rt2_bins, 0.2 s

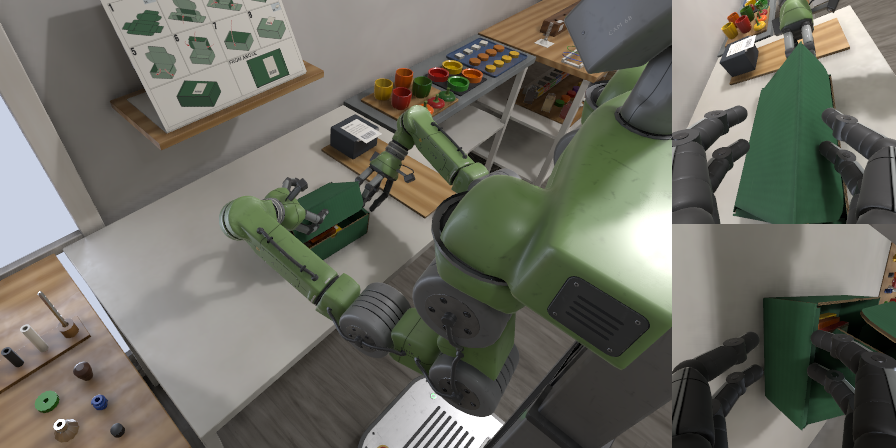R 537 -138 868, 2 70 -71, 0 71 70, 48, tips 18 -30 147, 18 33 147, -18 31 147, -18 -30 147. L 551 55 977, 21 -82 -53, -93 0 -38, 70, tips 18 43 147, 18 -43 147, -18 -43 147, -18 45 147. Base. Camera -22 551 1703, 48 -50 -72, -70 -71 3

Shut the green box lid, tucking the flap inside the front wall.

0 128 128 128 128 128 128 189 128 128 128 128 127 128 128 128 128 128 128 128 128 127 124 128 128 123 115 128 128 128 128 128 128 128 128 128 128 127 128 128 128 128
